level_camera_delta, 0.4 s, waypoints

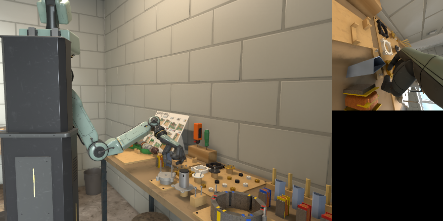R 43 399 1194, -5 90 -43, 96 -6 -25, 9, tips 22 36 128, 24 76 130, 8 52 89, -13 48 79. Base. Camera 431, 0 9 100, 100 -1 0

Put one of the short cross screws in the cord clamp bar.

R499521500501500500501t500500500i500499500m500500499r500500500 B500500500
